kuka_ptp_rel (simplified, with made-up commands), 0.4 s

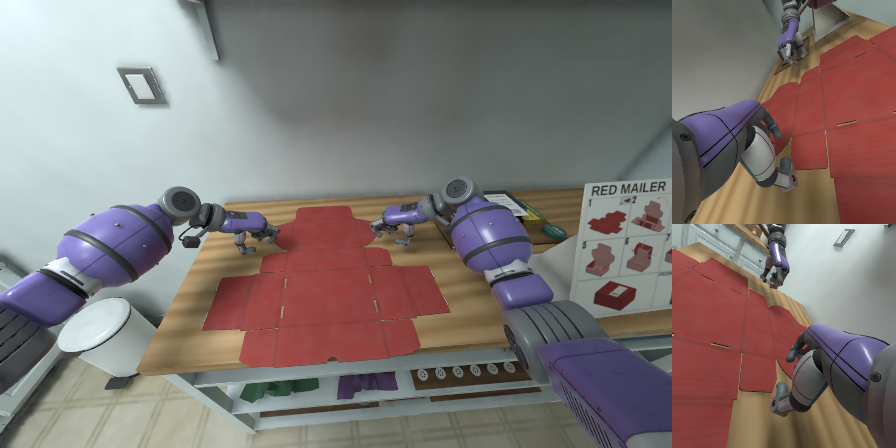R joints 66 24 -14 67 69 -82 -59, 602 -183 47, 8 15 -99, 41 90 17, 22, tips 16 21 106, 17 73 107, 6 43 74, -10 40 66. L joints 80 40 -56 70 98 -58 -53, 600 161 47, 7 -15 -99, -42 89 -17, 20, tips 16 -23 106, 17 -71 107, 6 -44 73, -10 -40 65. Torso joints 453. Base. Head -4 40. Camera 162 -6 488, 76 -5 -64, -7 -100 0

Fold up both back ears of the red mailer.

R: PTP_REL {A1 -1.29, A2 -0.88, A3 -0.18, A4 -3.12, A5 -0.20, A6 2.49, A7 -3.42}
R: GRIP(23.4)
L: PTP_REL {A1 -2.26, A2 -1.61, A3 0.39, A4 -3.06, A5 0.06, A6 1.42, A7 -3.49}
L: GRIP(24.1)
L: SET_thumb({thumb_x -0.2, thumb_y 2.8, thumb_z 1.1})
L: SET_index({index_x -0.8, index_y -3.5, index_z 0.9})
